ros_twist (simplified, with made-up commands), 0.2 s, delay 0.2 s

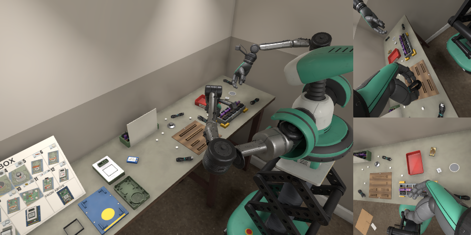R 488 -157 224, -45 71 -54, 67 -12 -73, 35, tips 15 21 124, 24 69 125, 6 72 125, -10 40 66, -22 39 60. L 412 201 198, 14 28 -95, -22 95 24, 27, tips 15 -25 124, 23 -67 125, 6 -67 125, -10 -43 56, -22 -42 51. Base. Camera -127 985 964, 55 -56 -62, -72 -70 0

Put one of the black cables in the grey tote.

right_twist: {linear: {x: -0.016, y: 0.058, z: -0.011}, angular: {x: 0.16, y: 0.04, z: -0.18}}
right_gripper: {position: 0.027}
right_thumb: {thumb_x: 0.000, thumb_y: 0.006, thumb_z: 0.003}
right_index: {index_x: 0.000, index_y: 0.000, index_z: 0.000}
right_middle: {middle_x: 0.000, middle_y: 0.000, middle_z: 0.000}
right_ring: {ring_x: 0.000, ring_y: 0.000, ring_z: 0.000}
right_little: {little_x: 0.000, little_y: 0.000, little_z: 0.000}
left_twist: {linear: {x: 0.030, y: -0.244, z: -0.005}, angular: {x: 0.20, y: -0.32, z: -1.46}}
left_gripper: {position: 0.012}
left_thumb: {thumb_x: 0.000, thumb_y: 0.000, thumb_z: 0.000}
left_index: {index_x: 0.000, index_y: 0.000, index_z: 0.000}
left_middle: {middle_x: 0.000, middle_y: 0.000, middle_z: 0.000}
left_ring: {ring_x: 0.000, ring_y: 0.000, ring_z: 0.000}
left_little: {little_x: 0.000, little_y: 0.000, little_z: 0.000}
cmd_vel: {linear: {x: 0.000, y: 0.000}, angular: {z: 0.00}}
